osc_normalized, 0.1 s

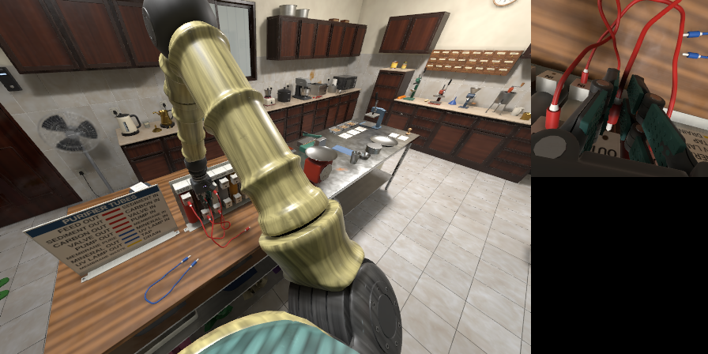R 698 -400 235, 0 0 -100, 27 96 0, 13. Base. Head -54 36. Camera 102 -71 845, 48 -65 -59, -81 -59 0

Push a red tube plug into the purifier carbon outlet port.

[0.019, -0.004, -0.002, 0.000, 0.000, 0.000, 0.99, 0.000, 0.000, 0.000, 0.000, 0.000]
